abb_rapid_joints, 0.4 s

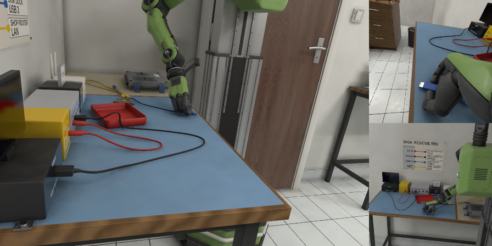R joints -45 45 104 -14 79, 285 -352 -3, 21 33 -92, 90 -44 5, 8, tips 18 30 106, 18 63 108, 6 43 74, -10 40 66. Torso joints 772. Base. Camera 1098 -663 268, -89 32 -33, 31 95 10
MoveAbsJ [-44.7,45.4,104.0,-13.9,78.9], vmax, fine, tool0;
g_MoveTo 7.7;
Set_thumb [17.7,30.5,106.5];
Set_index [17.9,63.0,108.0];
Set_middle [6.5,43.2,74.2];
Set_ring [-10.0,40.3,66.2];
Set_torso [771.6];
Set_base [0.0,0.0,0.0];

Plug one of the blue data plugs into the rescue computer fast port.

MoveAbsJ [-44.6,45.2,103.8,-13.8,78.6], vmax, fine, tool0;
g_MoveTo 1.1;
Set_thumb [17.8,33.3,106.1];
Set_index [18.9,58.0,108.0];
Set_middle [6.4,43.2,74.3];
Set_ring [-10.0,40.3,66.3];
